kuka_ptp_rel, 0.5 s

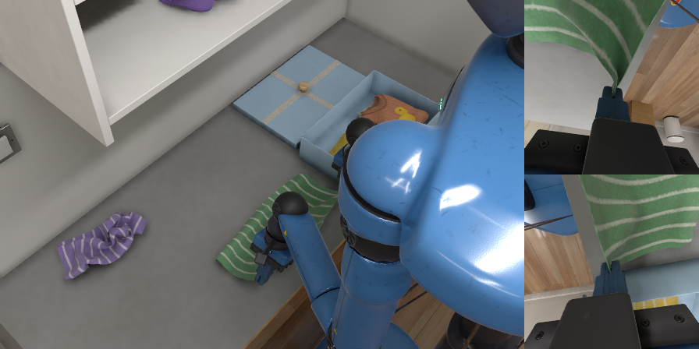R joints -4 -17 113 0 -94 -86, 337 -200 116, 3 0 -100, 100 0 3, 2. L joints -30 -10 104 -20 -103 -63, 339 150 112, 3 37 -93, -100 1 -3, 2. Torso joints 836. Base. Camera -56 647 1333, 39 -48 -79, -76 -64 1

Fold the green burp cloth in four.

R: PTP_REL {A1 -0.01, A2 -2.85, A3 1.93, A4 0.01, A5 0.91, A6 -0.47}
R: GRIP(0.1)
L: PTP_REL {A1 -1.69, A2 -2.40, A3 1.72, A4 0.31, A5 0.07, A6 1.87}
L: GRIP(0.0)
